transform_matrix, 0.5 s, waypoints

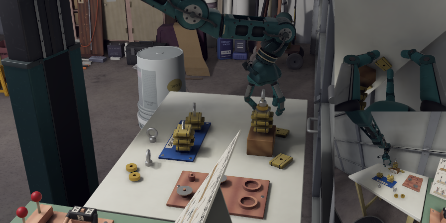R 521 271 62, 17 11 -98, 88 43 20, 57, tips 0 -37 153, 32 18 153, -32 19 152. Base. Camera 904 -974 647, -47 78 -42, 87 50 -5
matrix: -0.439 0.882 0.172 0.521 0.898 0.426 0.107 0.271 0.021 0.202 -0.979 0.062; gripper: 0.057; thumb: 0.000 -0.037 0.153; index: 0.032 0.018 0.153; middle: -0.032 0.019 0.152
base: 0.000 0.000 0.000

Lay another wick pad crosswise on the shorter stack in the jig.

matrix: 0.466 0.880 0.094 0.514 0.879 -0.472 0.061 0.267 0.098 0.054 -0.994 0.060; index: 0.032 0.019 0.153; middle: -0.032 0.018 0.152
